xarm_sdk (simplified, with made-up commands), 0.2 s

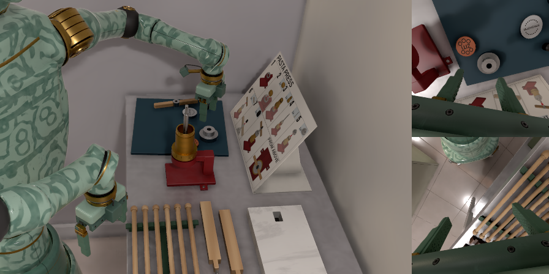R 348 15 149, 0 0 -100, 0 100 0, 110. L 271 580 128, -1 0 -100, -11 99 0, 59. Base. Camera 884 -502 1039, -38 67 -63, 84 54 7
right.set_servo_cartesian([348.4, 14.9, 148.8, 180.0, 0.0, -180.0])
right.set_gripper_position(850)
left.set_servo_cartesian([271.2, 579.8, 128.2, -179.8, -0.3, -173.6])
left.set_gripper_position(457)
base.move(0.0, 0.0, 0.0)

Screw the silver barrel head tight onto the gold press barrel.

right.set_servo_cartesian([348.5, 14.8, 148.7, 180.0, 0.0, -180.0])
left.set_servo_cartesian([268.2, 599.4, 89.7, -180.2, -0.1, -161.1])
base.move(-0.1, 0.1, 0.0)
